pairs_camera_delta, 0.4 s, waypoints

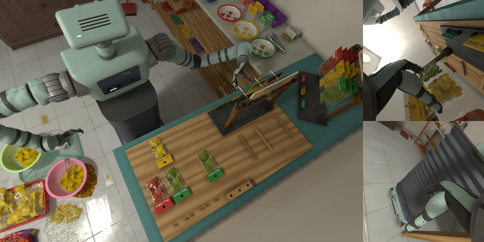R -639 103 1078, -4 42 91, 49 -79 38, 81, tips 13 -10 103, 18 89 104, 3 90 105. L 334 -192 948, 46 88 -15, 88 -42 24, 81, tips 13 12 102, 17 -88 105, 4 -92 104. Base. Camera 1749, 4 -41 -91

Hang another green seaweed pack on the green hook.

R: position x=+0 y=+0 z=+0 | L: position x=+2 y=-15 z=-24 rotation rx=-7.1 ry=+4.1 rz=-1.6 grip=-18 thumb thumb_x=+0 thumb_y=-15 thumb_z=+3 index index_x=+0 index_y=+12 index_z=+0 middle middle_x=+0 middle_y=+14 middle_z=+1 | base forward=+0 left=+0 turn_left=+0.0
